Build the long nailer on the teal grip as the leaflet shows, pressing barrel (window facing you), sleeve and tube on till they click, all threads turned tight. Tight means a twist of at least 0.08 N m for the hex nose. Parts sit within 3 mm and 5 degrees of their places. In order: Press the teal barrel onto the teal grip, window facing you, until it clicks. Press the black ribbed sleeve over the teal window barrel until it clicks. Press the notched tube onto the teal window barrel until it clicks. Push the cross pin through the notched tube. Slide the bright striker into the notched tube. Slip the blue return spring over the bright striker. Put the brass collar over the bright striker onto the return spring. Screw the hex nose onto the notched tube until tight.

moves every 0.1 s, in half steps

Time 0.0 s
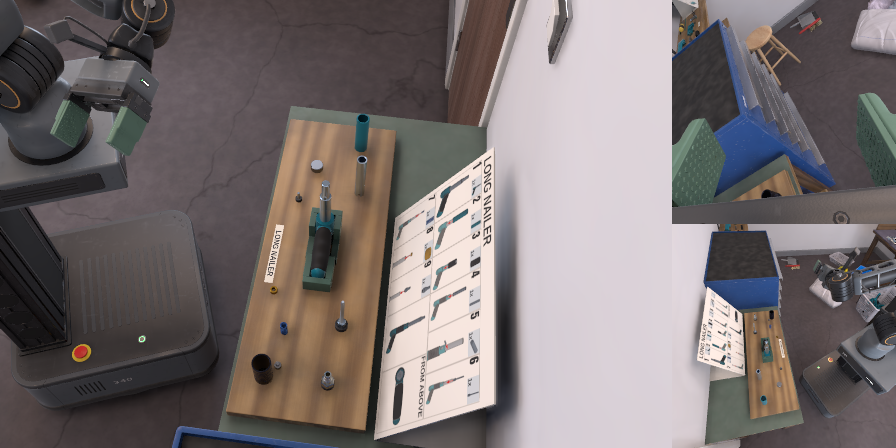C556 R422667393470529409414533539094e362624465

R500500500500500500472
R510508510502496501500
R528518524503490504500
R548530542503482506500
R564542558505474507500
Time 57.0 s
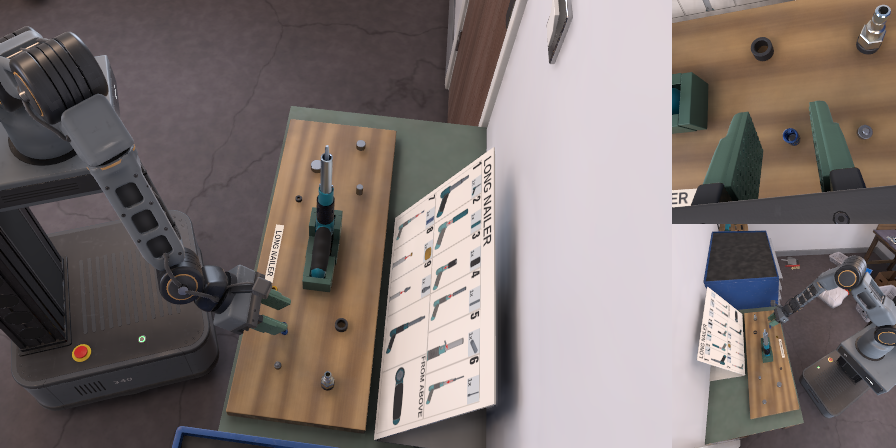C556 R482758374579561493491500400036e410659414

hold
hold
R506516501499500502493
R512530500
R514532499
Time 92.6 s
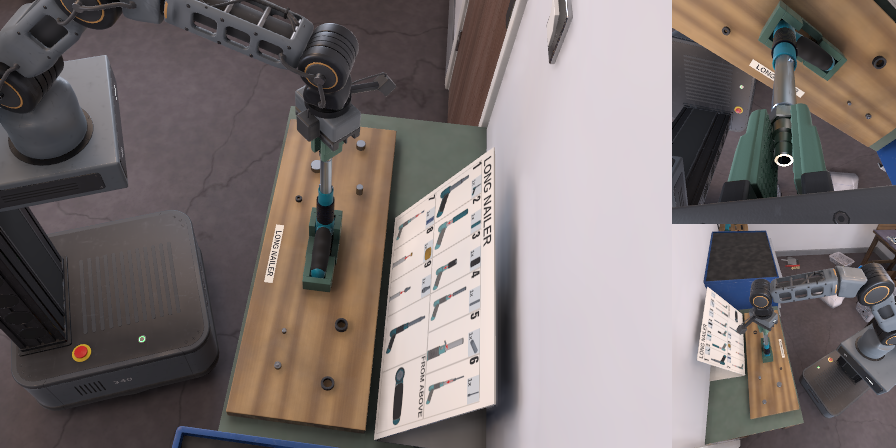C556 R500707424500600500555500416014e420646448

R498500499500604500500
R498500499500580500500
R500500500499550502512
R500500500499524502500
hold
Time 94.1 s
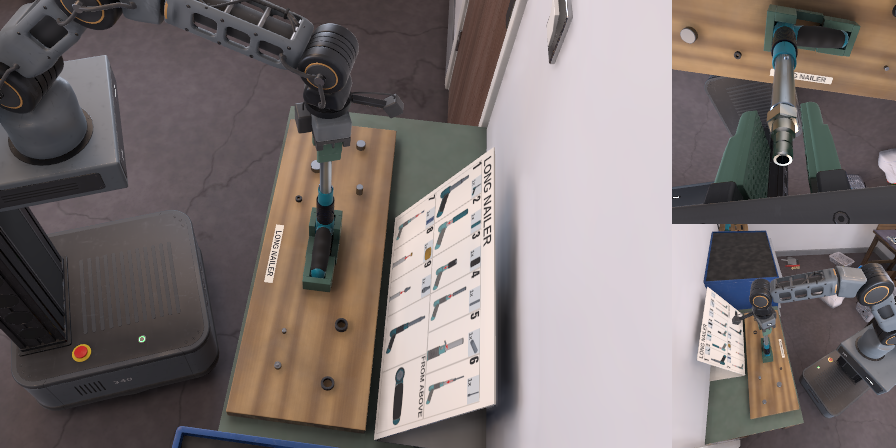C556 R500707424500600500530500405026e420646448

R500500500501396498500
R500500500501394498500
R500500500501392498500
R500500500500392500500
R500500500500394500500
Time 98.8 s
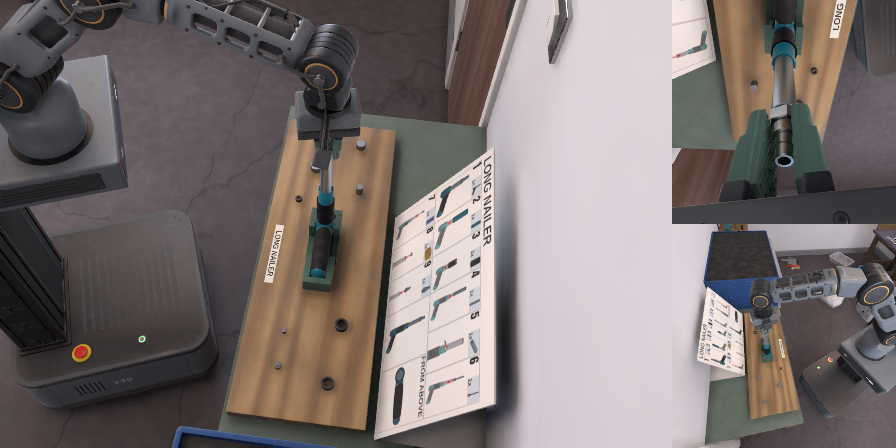C556 R500707424500600500400500499015e420646448

R500500500499606502500
R497500501499606502500
R497500501499608502500
R500500500499608502500
R500500500499606502500
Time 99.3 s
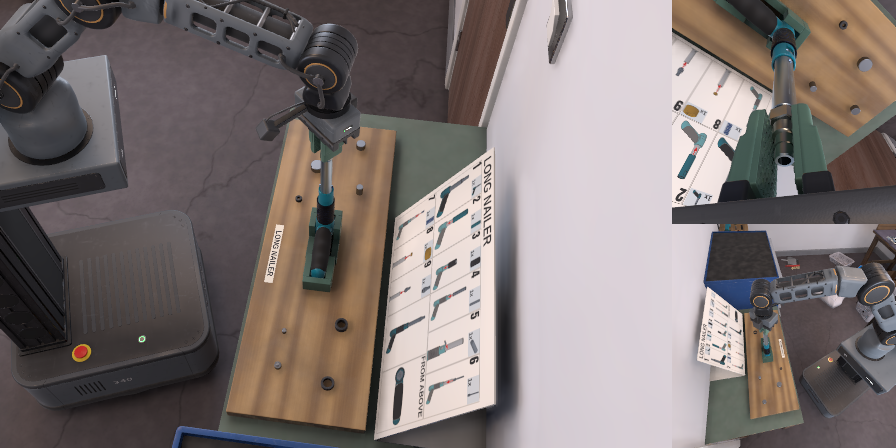C556 R500707424500600500444501583015e419646448

R500500500499606502500
R500500500500606500500
R500500500500608500500
R500500500500608500500
R500500500500606500500
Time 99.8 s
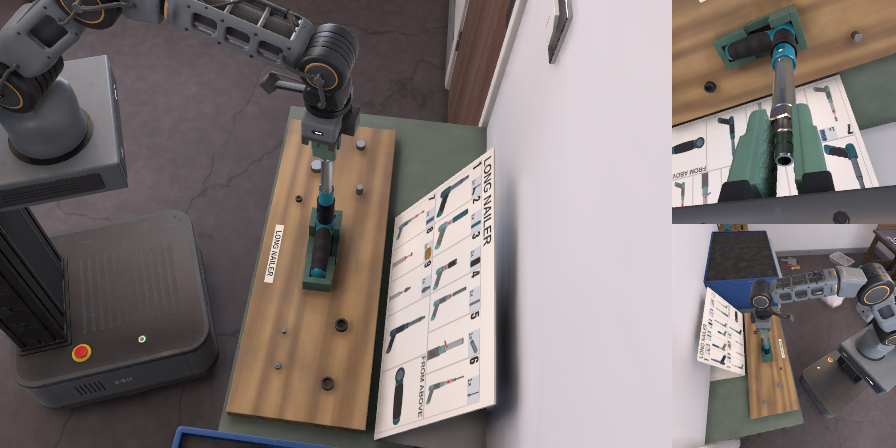C556 R500707424500600500539500592015e419646448

R500500500500606500500
R500500500499606502500
R500500500499606502500
R498500499500608500500
R498500499500608500500
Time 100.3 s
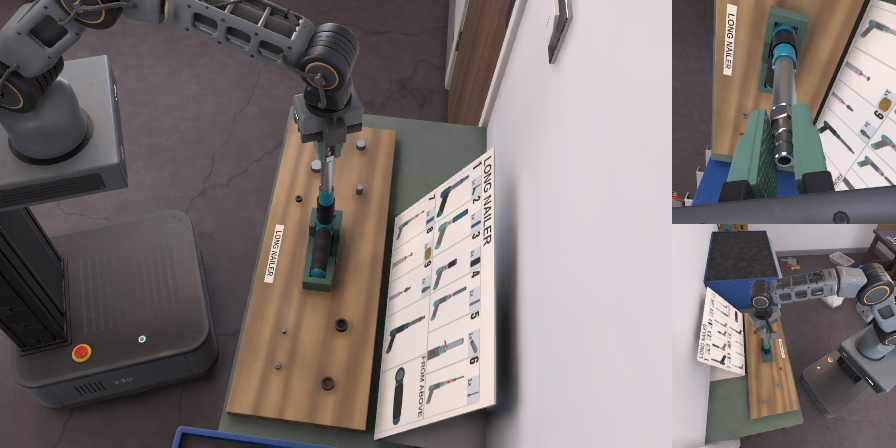C556 R500707424500600500598500519015e419646448

R499500497499606502500
R501500498501606503500
R498500499499606502500
R498500499499606502500
R498500499499608502500
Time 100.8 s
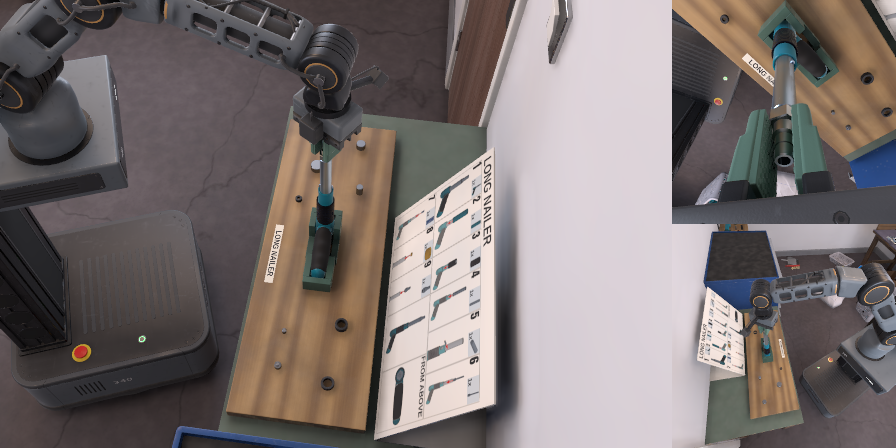C556 R500707424500600500570500428015e419646448

R500500500499606502500
R500500500499602502500
R500500500500578500500
R498500499500550500512
R498500499500526500500
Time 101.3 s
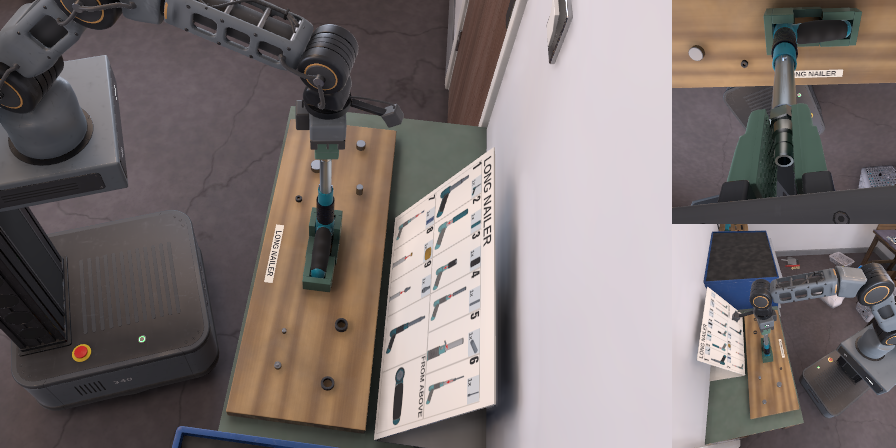C556 R500707424500600500499500400015e419646448

hold
hold
R502500501500496500500
R502500501500484500500
R500500500500466500500
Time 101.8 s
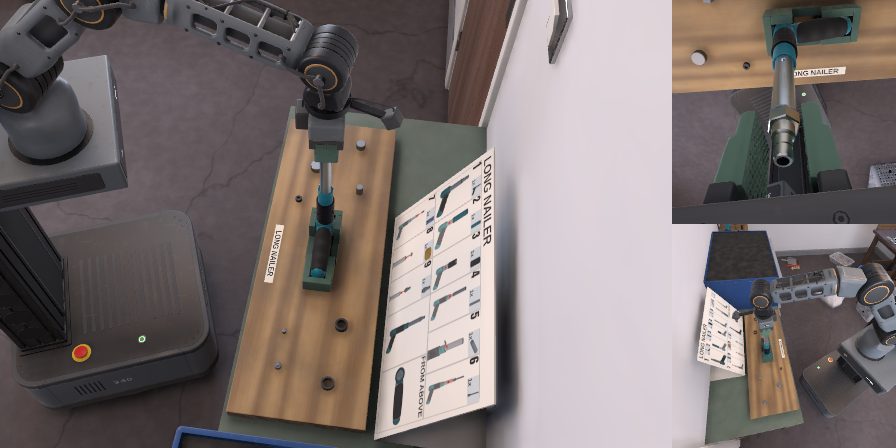C556 R500707424500600500500500400027e420646448

R500500500500434500500
R500500500500408500500
R500500500500396500500
R500500500503394499500
R500500500503392499500
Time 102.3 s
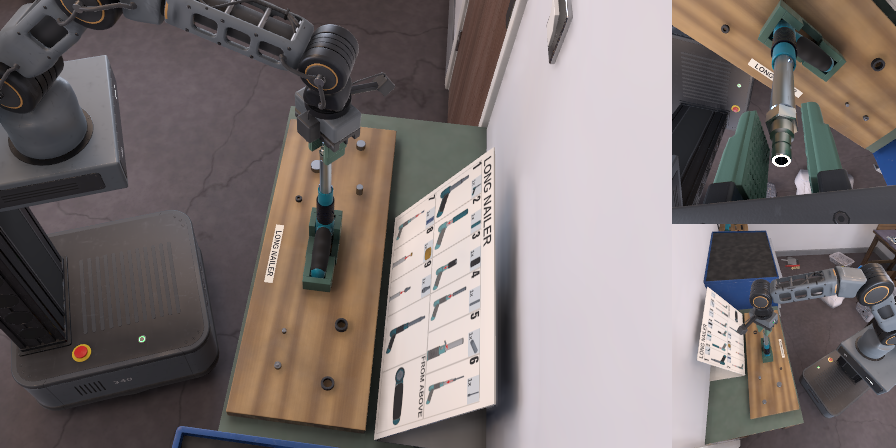C556 R500707424500600500572500431027e420646448

R500500500500394500500
R500498500500394500500
R500498500501394498500
R500500500501394498500
R500500500501392498500
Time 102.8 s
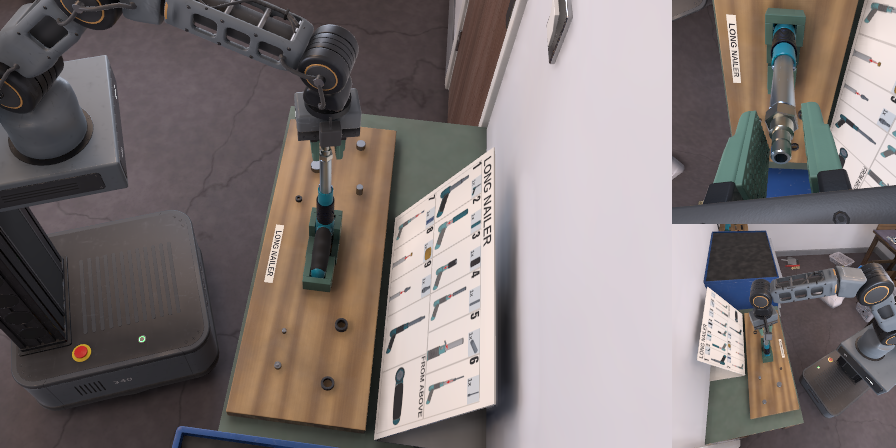C556 R500707424500600500598500522027e420646448

R500500500500392500500
R500500500500394500500
R500500500500394500500
R500500500503394499500
R500500500503394499500
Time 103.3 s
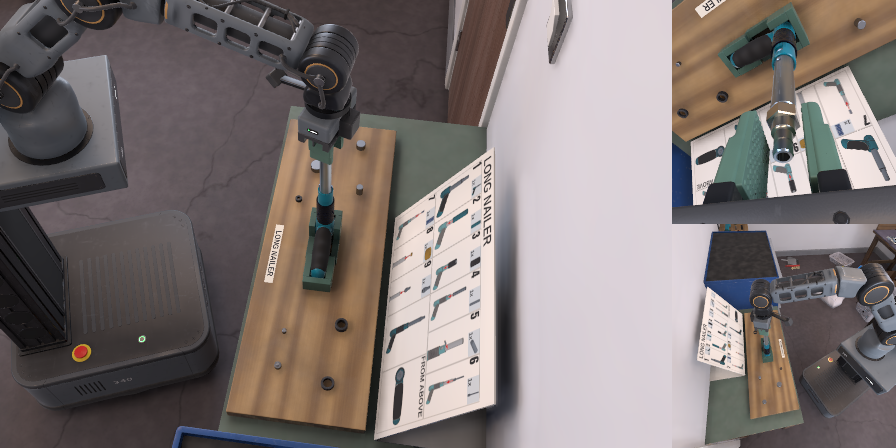C556 R500707424500600500536500593027e420646448

R500500500500392500500
R500500500498392499500
R500500500501392498500
R500500500501392498500
R500500500500394500500
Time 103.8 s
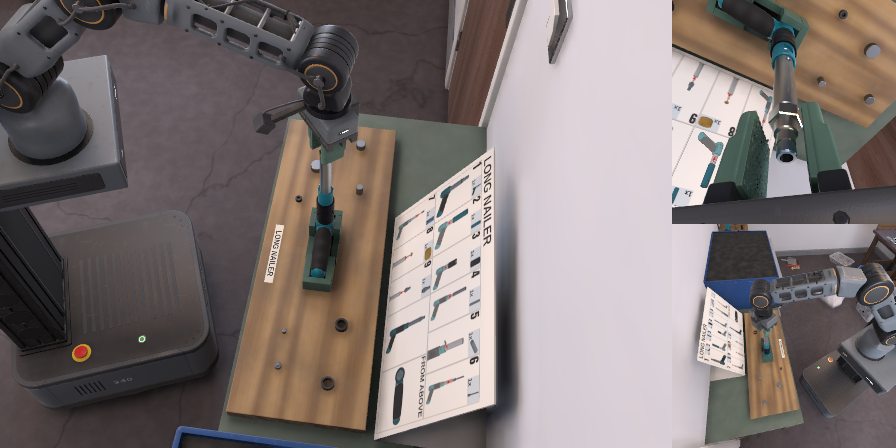C556 R500707424501600500441500581027e420646448

R500500500500394500500
R500500500500394500500
R500500500501394498500
R499500502501392498500
R500500500500394500500
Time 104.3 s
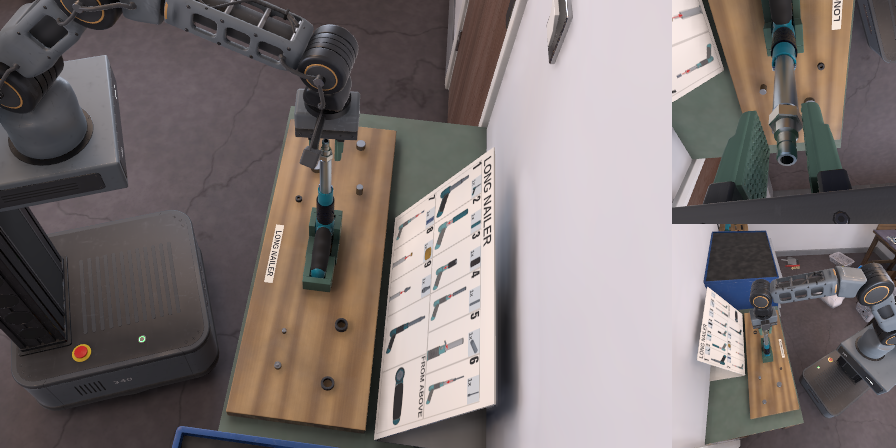C556 R500707424500600500400500495027e419646448

R500500500500394500500
R500500500502394501500
R500498500503398499500
R500500500501422498500
R500500500500450500500
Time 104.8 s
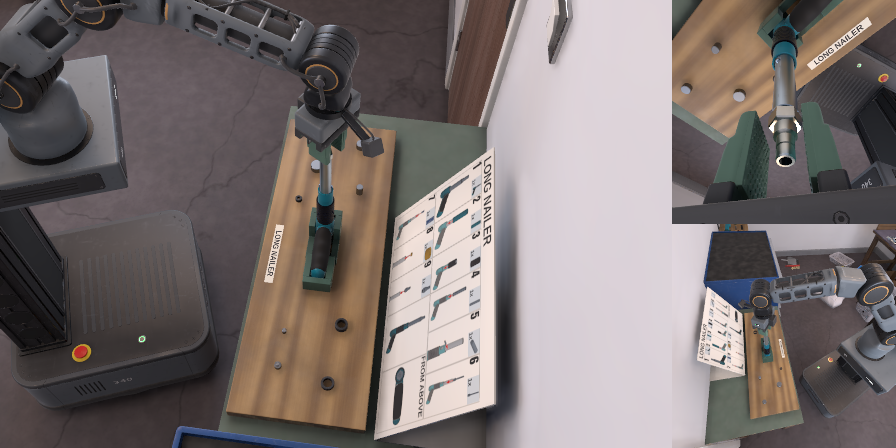C556 R500707424500600500442500419027e420646448

R500500500500476500500
R500500500500492500500
hold
R500500500500500500473
R500500500
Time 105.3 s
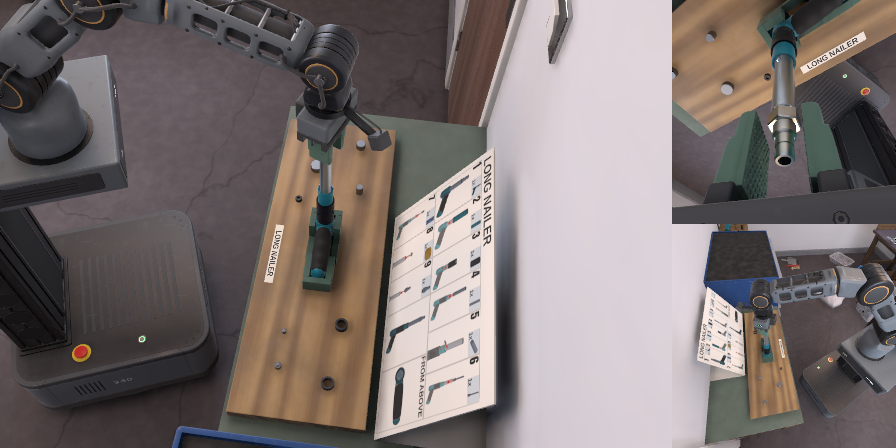C556 R500707424500600500451500413027e420647448

hold
hold
hold
hold
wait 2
R500500500500516500500
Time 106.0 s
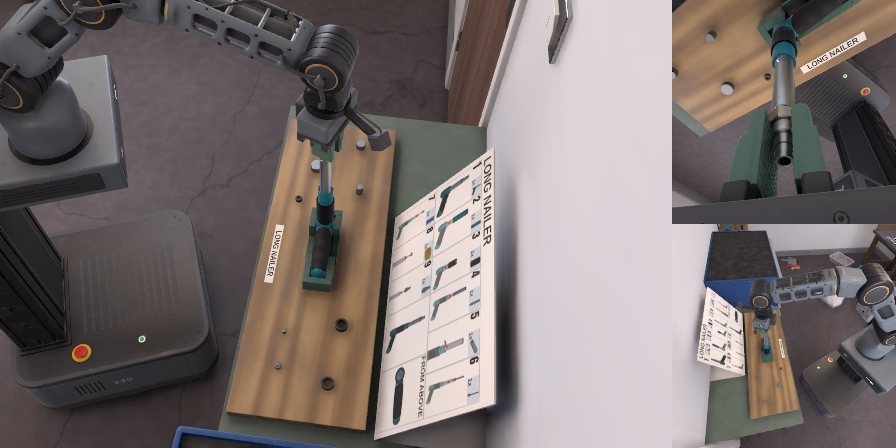C556 R500707424500600500451500413014e420646448

R500502500500536500500
R500502500500566500500
R500502500499592502500
R500502500499604502500
R500500500499606502500
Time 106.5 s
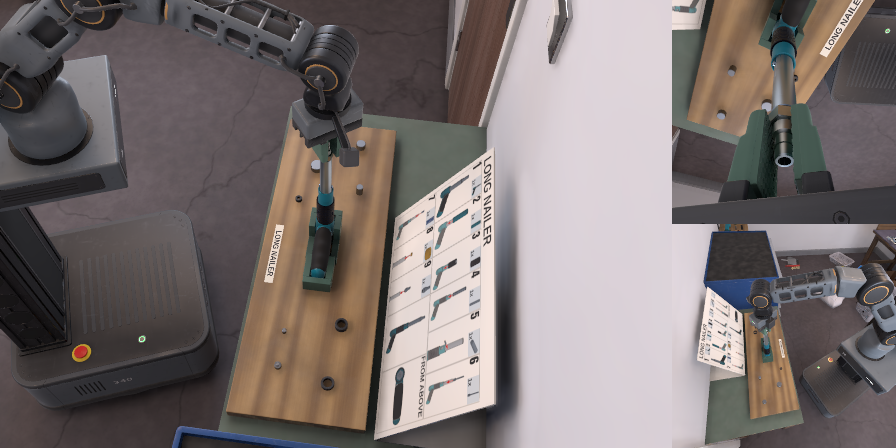C556 R500707424500600500413500451014e420647448

R500500500499606502500
R500500500499606502500
R500500500499608502500
R500500500499608502500
R500500500499606502500
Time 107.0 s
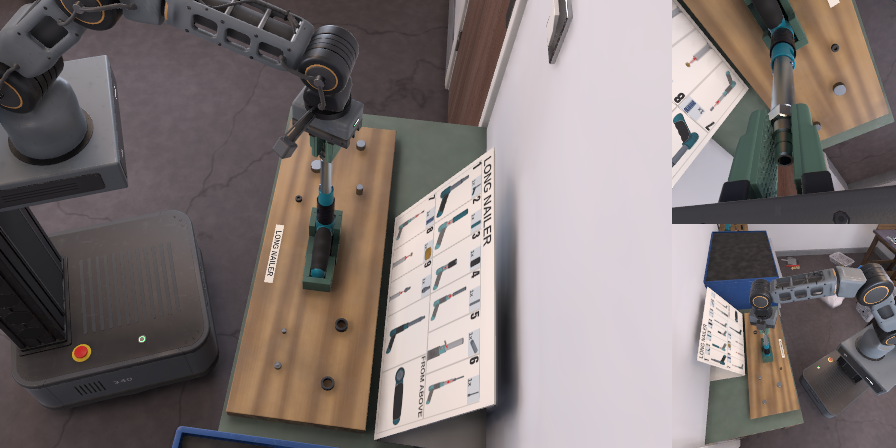C556 R500707424500600500416500555014e420647448

R500500500499608502500
R500500500499608502500
R500500500499606502500
R500500500498606499500
R500500500498606499500
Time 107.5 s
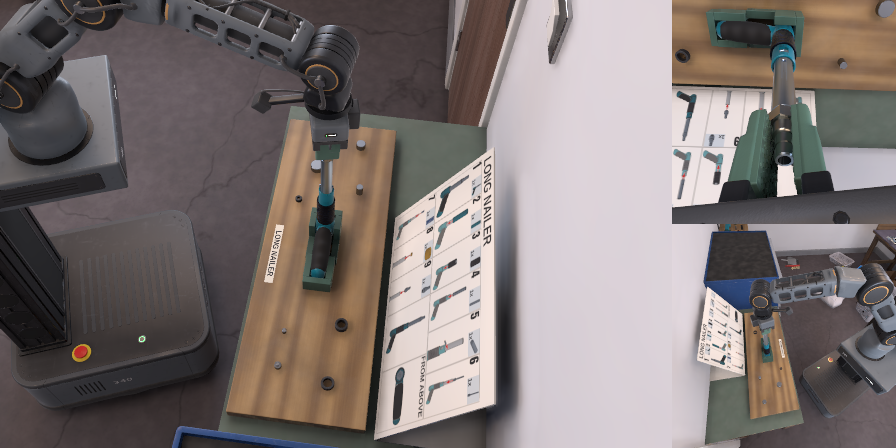C556 R500707424500600500500500600014e420646448

R500500500499608502500
R500500500499606502500
R500500500499606502500
R498500499499606502500
R498500499499608502500
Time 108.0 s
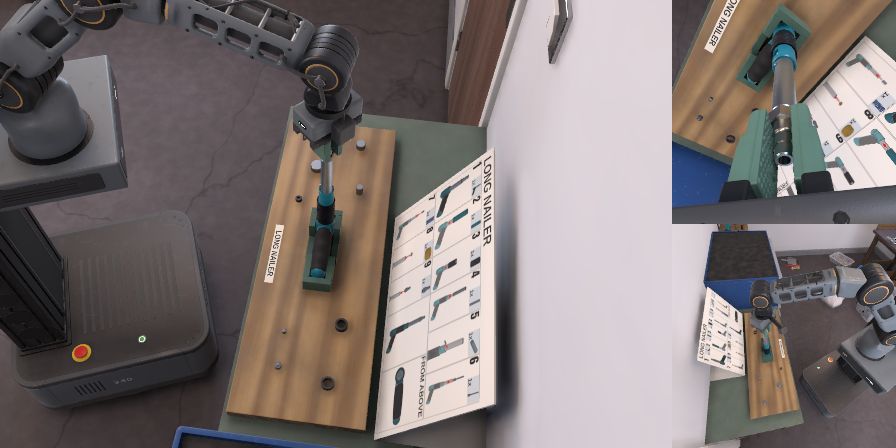C556 R500707424500600500583500555014e420647448

R498500499499608502500
R499500497499606502500
R501500498499606502500
R500500500499608502500
R498500499499606502500
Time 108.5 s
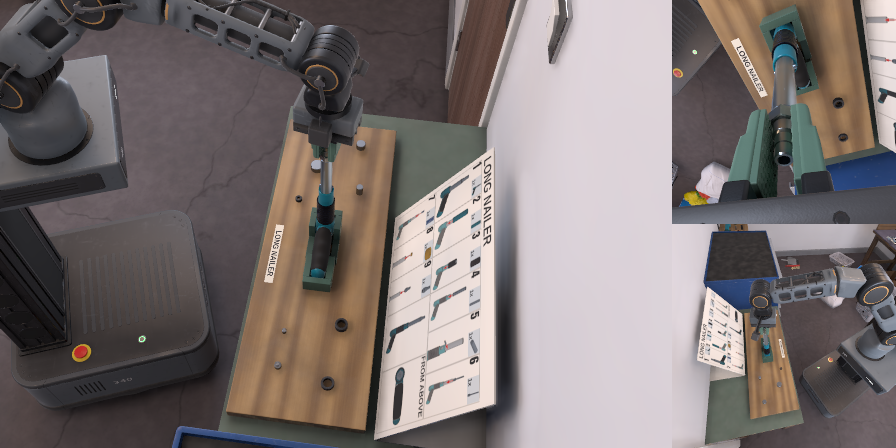C556 R500707424500600500592500460014e420647448

R498500499499606502500
R498500499499608502500
R500500500499608502500
R500500500499602502500
R500500500499578502500
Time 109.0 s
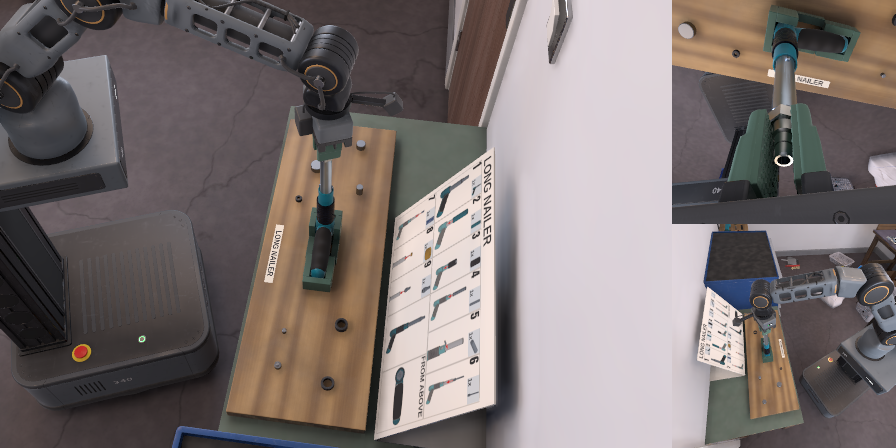C556 R500707424500600500518500402014e420646448

R498500499499550502512
R498500499500524500500
R500500500500508500500
R500500500
R500500500499496502500
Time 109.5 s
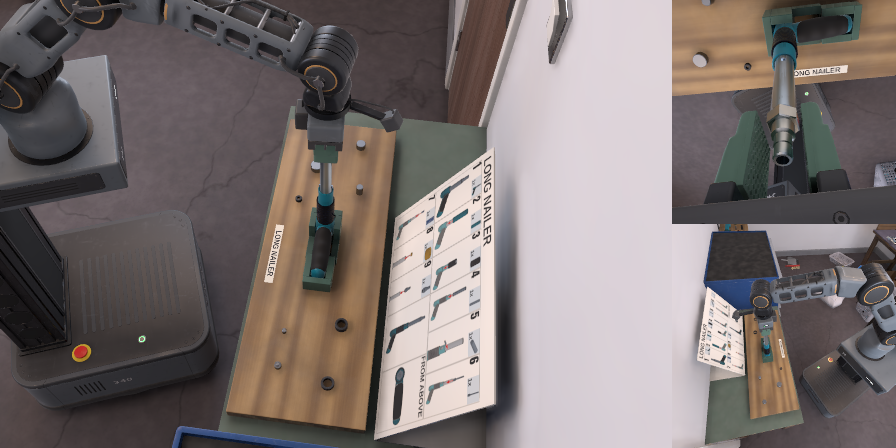C556 R500707424500600500495500400026e420646448

R500500500500484500500
R500500500500466500500
R500500500500434500500
R500500500501404498500
R500500500501390498500
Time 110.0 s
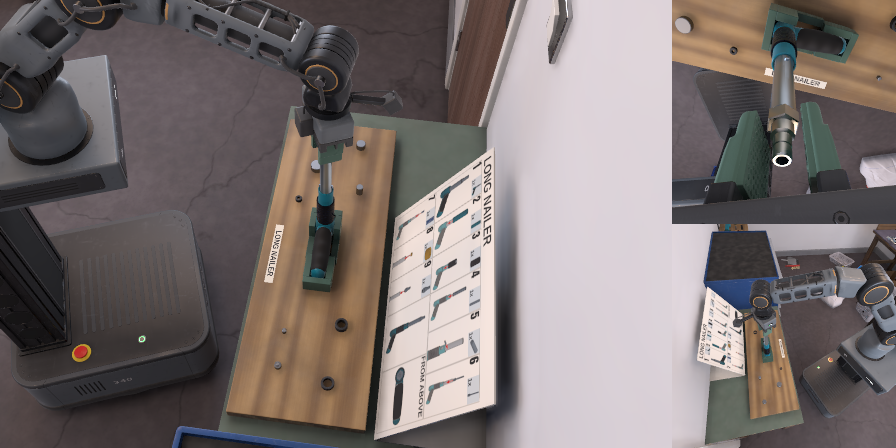C556 R500707424500600500541500409026e420646448

R500498500501390498500
R500500500500390500500
R500500500500388500500
R500500500500388500500
R500500500503388499500
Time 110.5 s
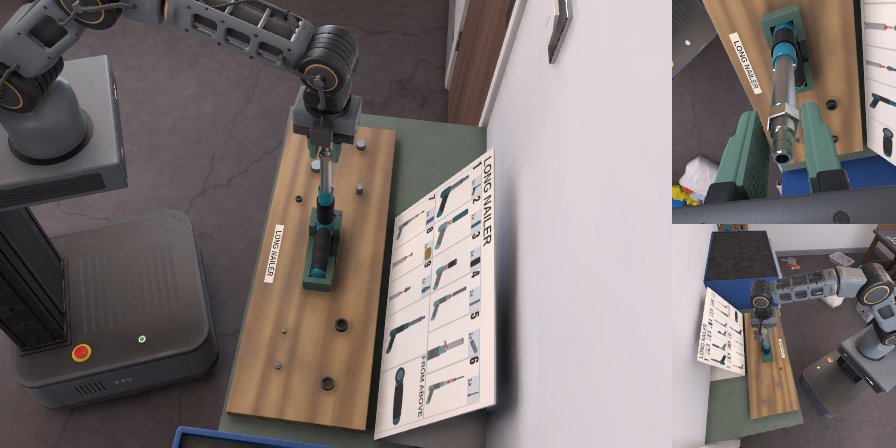C556 R500707424500600499599500488026e420646448

R500500500503388499500
R500500500500388500500
R500500500500388500500
R500500500501394498500
R500500500501420498500
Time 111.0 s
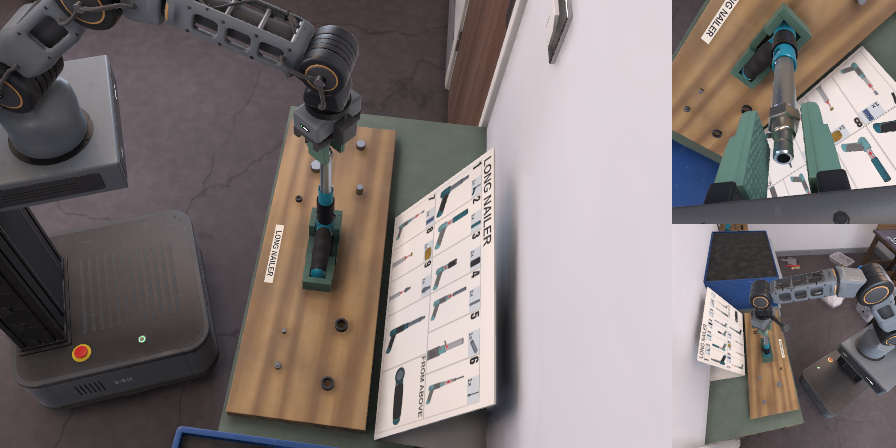C556 R500707424500600500562500578026e420646448

R500498500500448500500
R500500500500476500500
hold
R500500500500500500500
R500500500500500500493
hold
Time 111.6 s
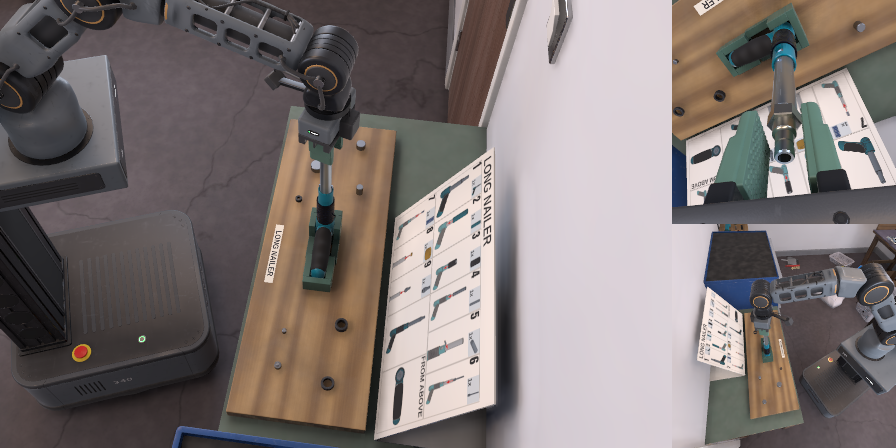C556 R500707424500600500542500591026e420646448

hold
hold
hold
R500500500500500500493
hold
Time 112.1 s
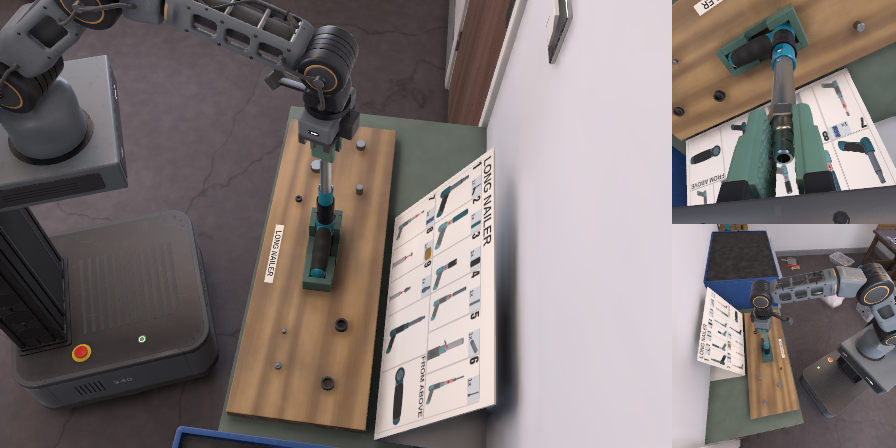C556 R500707424500600500542500591016e420646448

R500500500500500500494
hold
R500500500500500500494
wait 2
R500500500500516500500
R500500500500534500500
R500500500499558502500
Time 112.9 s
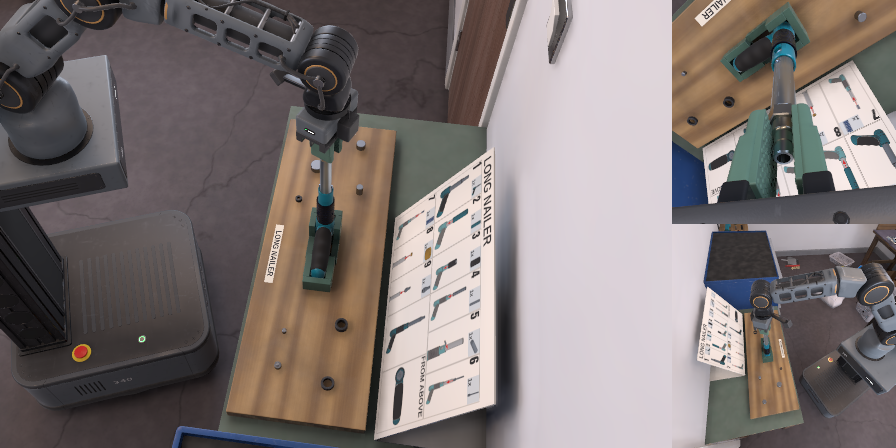C556 R500707424500600500557500582015e420646448

R500500500499578502500
R500500500499588502500
R500500500500590500500
R500500500500590500500
R500500500499588502500
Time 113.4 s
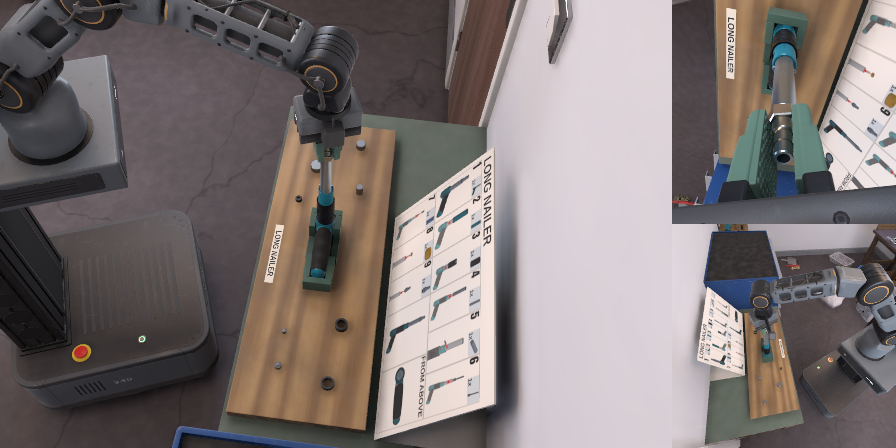C556 R500707424500600500599500515015e420646448

R500500500499588502500
R500500500499586502500
R500500500500568500500
R500500500500548500500
R498500499500534500500
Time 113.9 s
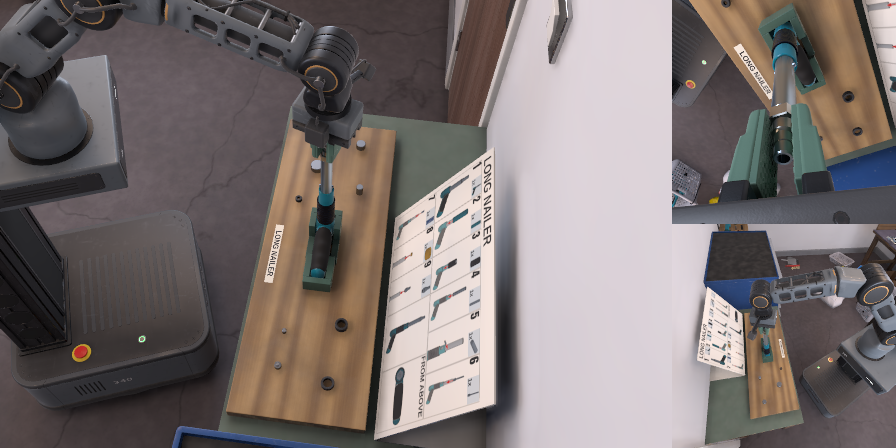C556 R500708424500600500589500455014e420647448

R500500500499524502500
R500500500499522502500
R500500500500522500500
R500500500500522500500
R500500500500522500500
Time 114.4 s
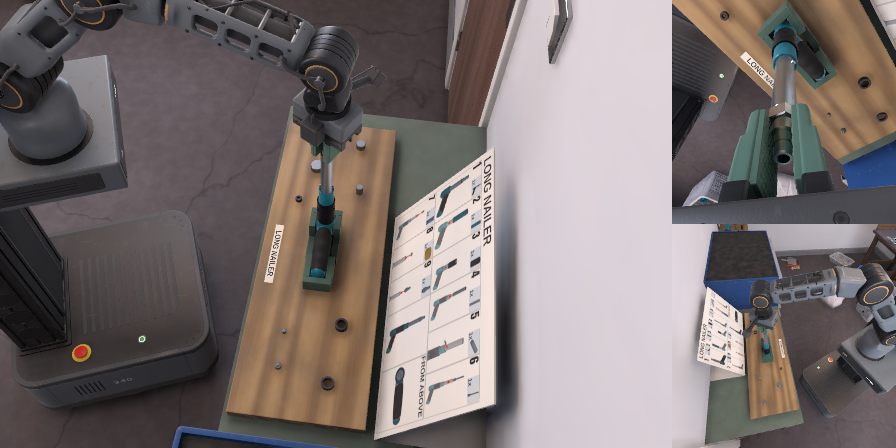C556 R500708424500600500578500438014e420647448

R500500500500522500500
R500500500500520500500
R500500500500514500500
hold
hold
R500500500500500500522
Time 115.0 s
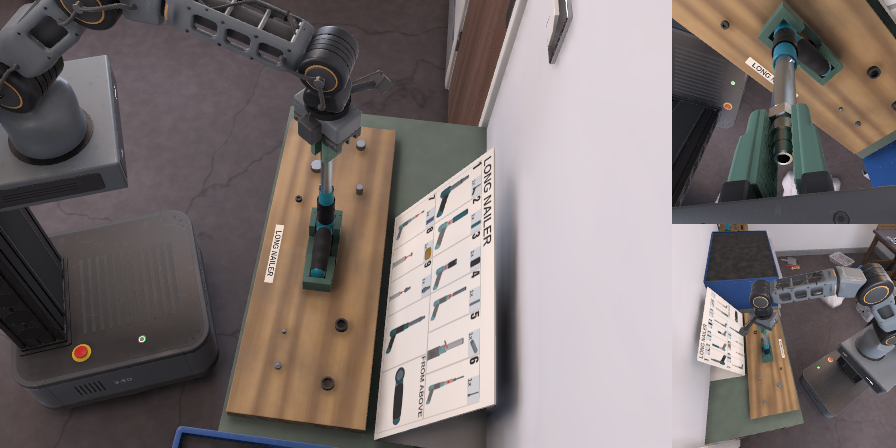C556 R500708424500600500571500429014e420646448

hold
hold
hold
hold
hold
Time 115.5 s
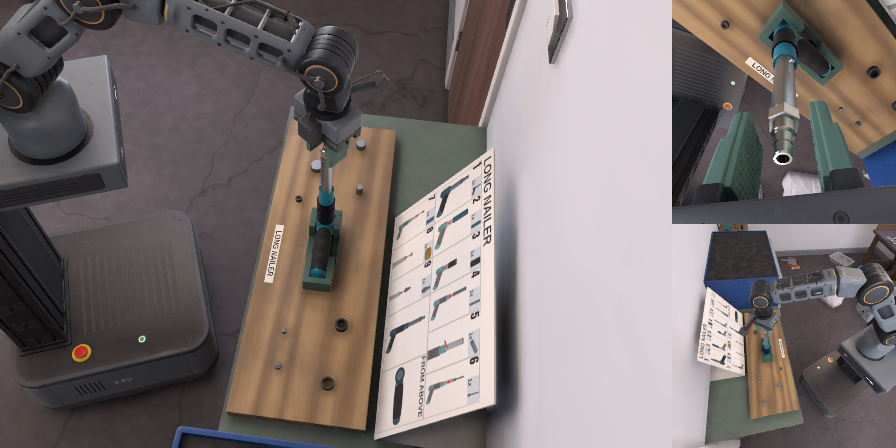C556 R500708424500600500571500429036e420646448

hold
hold
R500482500500500500540
R500460500500500500540
R500438500500500500540
R500428500500500500540
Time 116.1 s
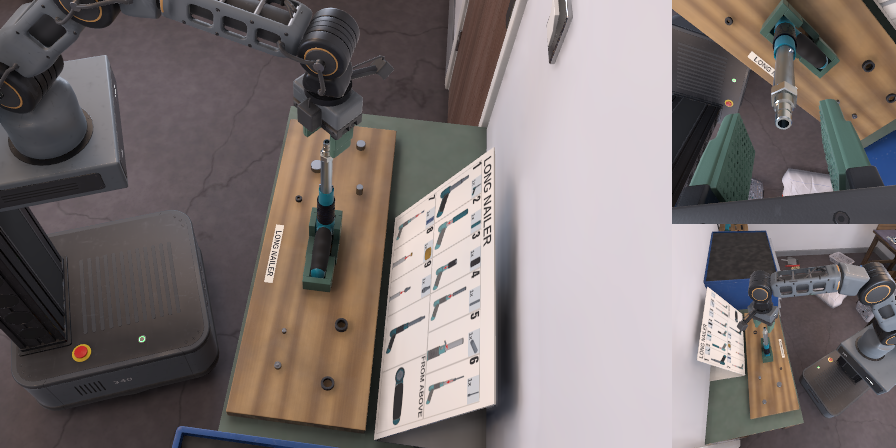C556 R500698424500600500571500429053e419646448

R500428500500500500540
R500438500500500500536
R500456500
R500472500
R500486500
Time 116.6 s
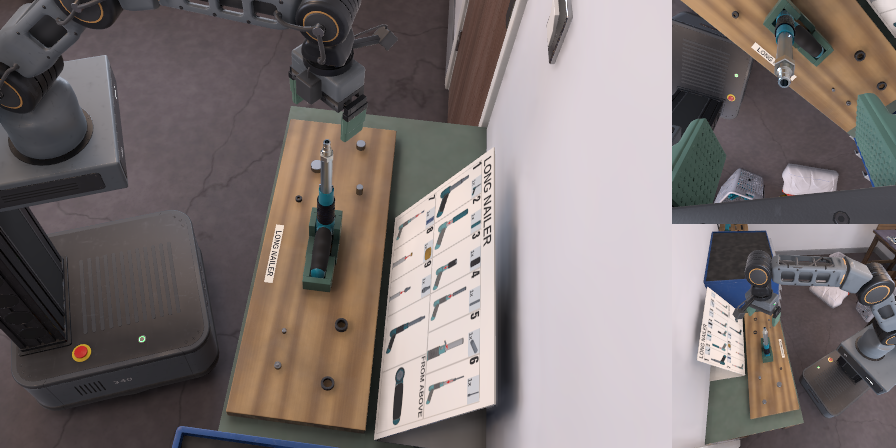C556 R500685424501600500570500429094e419646448

hold
hold
hold
hold
hold
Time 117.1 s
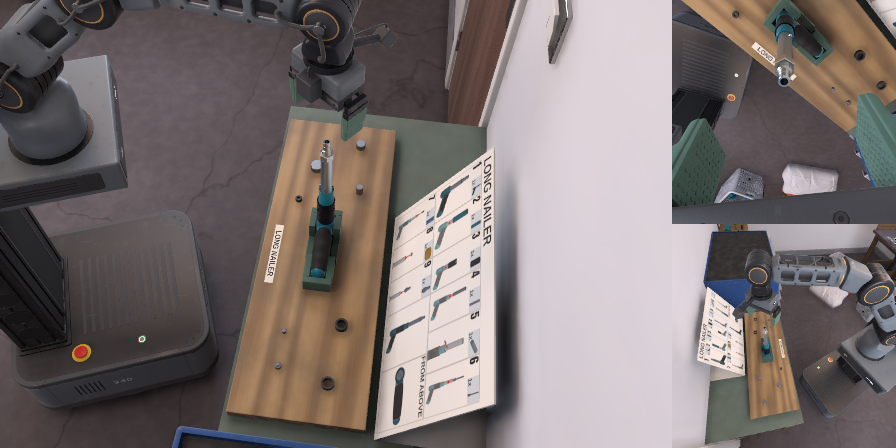C556 R500685424500600500570500429094e419646448

hold
hold
hold
hold
hold
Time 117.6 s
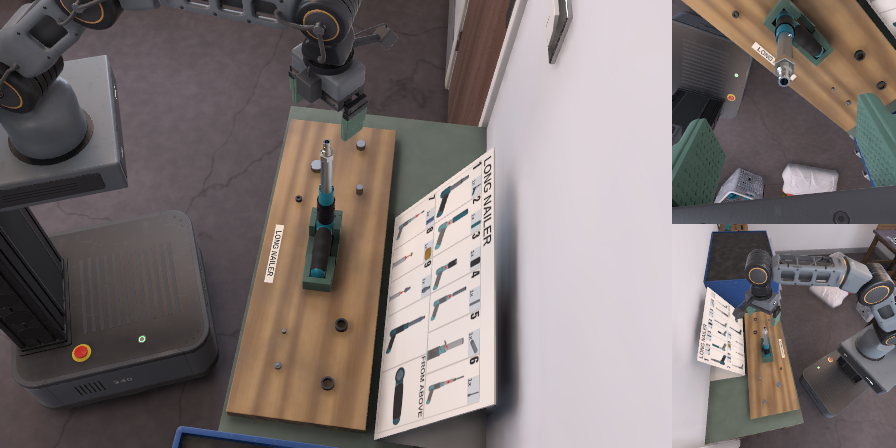C556 R500685424500600500570500429094e419646448

done
